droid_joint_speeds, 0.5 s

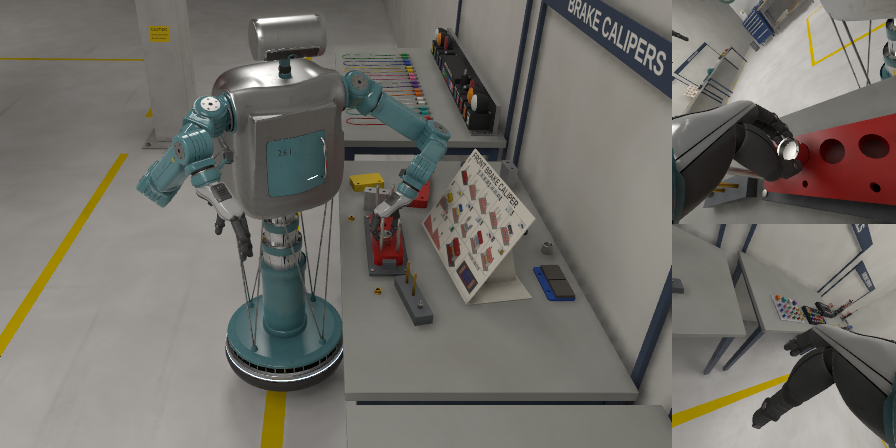R joints 73 47 -23 85 58 -96 4, 584 -386 318, 0 0 -100, 98 18 0, 96, tips 15 -12 123, 21 106 124, 4 106 125. L joints 52 47 -55 108 86 -69 -43, 419 145 77, 0 0 -100, 0 100 0, 32, tips 15 -22 124, 24 -69 125, 6 -69 125. Torso joints 298. Base. Camera 1676 -768 1074, -73 43 -53, 50 86 1

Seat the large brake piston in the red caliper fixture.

[0.00, 0.00, 0.00, 0.00, 0.00, 0.00, 0.00, 0.00, 0.000, 0.000, 0.000, 0.000, 0.000, 0.000, 0.000, 0.000, 0.000, -0.01, 0.01, 0.00, 0.00, 0.00, 0.01, -0.01, 0.83, 0.000, 0.000, 0.000, 0.000, 0.000, 0.000, 0.000, 0.000, 0.000, 0.000, 0.000, 0.000, 0.000]
